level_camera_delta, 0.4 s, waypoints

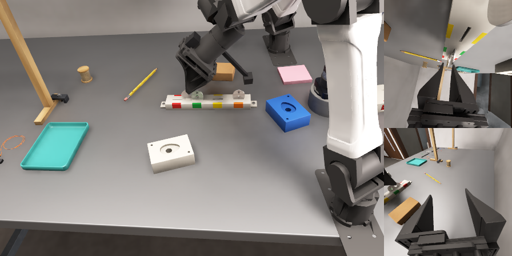R 7 388 972, -91 25 -33, -37 -14 92, 75. L -46 459 678, -74 67 9, -11 1 -99, 20. Camera 513, -6 66 75, 100 9 0

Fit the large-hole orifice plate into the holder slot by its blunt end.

R500500500 L500500500500500500480
